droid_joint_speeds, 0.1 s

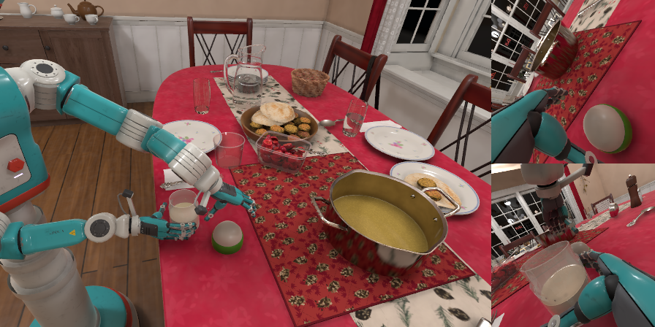R joints 26 -10 -48 68 -34 -8 126, 377 178 804, 18 97 -18, 98 -18 0, 63, tips 10 -19 75, 14 80 75, 3 81 77, -8 81 74, -19 78 60. L joints 69 23 -47 61 19 -85 63, 500 198 841, -1 0 -100, -77 -64 1, 63, tips 10 19 75, 14 -81 75, 3 -81 76, -8 -81 73, -19 -78 60. Torso joints 291. Camera 704 -182 1298, -35 73 -58, 88 47 7

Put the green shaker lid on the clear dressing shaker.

[0.00, 0.00, 0.00, 0.00, 0.00, 0.00, 0.00, 0.00, 0.000, 0.026, 0.015, 0.000, -0.015, 0.015, 0.000, -0.030, 0.015, 0.000, -0.030, 0.015, 0.005, -0.021, 0.019, -0.27, -0.08, -0.05, -0.21, -0.16, 0.41, 0.16, 0.00, 0.005, -0.080, 0.035, 0.000, 0.040, 0.020, 0.000, 0.039, 0.019, 0.000, 0.010, 0.010, 0.000, 0.000, 0.000, 0.000]
